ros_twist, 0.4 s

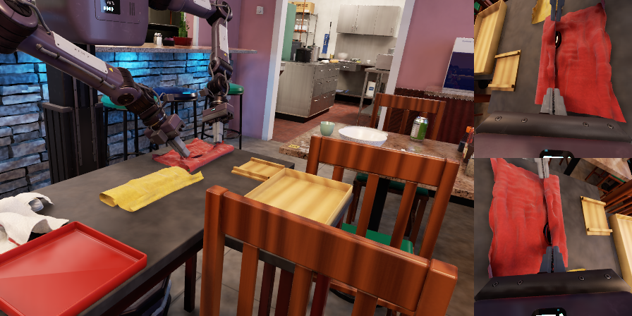R 368 26 42, 38 50 -78, 90 0 44, 2. L 359 217 41, 38 -49 -78, -90 0 -43, 2. Base. Camera 987 -743 379, -47 82 -33, 85 52 8

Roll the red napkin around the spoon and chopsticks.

right_twist: {linear: {x: -0.009, y: -0.001, z: -0.024}, angular: {x: 0.00, y: 0.00, z: 0.00}}
right_gripper: {position: 0.003}
left_twist: {linear: {x: -0.011, y: 0.000, z: -0.030}, angular: {x: -0.01, y: 0.06, z: 0.00}}
left_gripper: {position: 0.003}
cmd_vel: {linear: {x: 0.000, y: 0.000}, angular: {z: 0.000}}
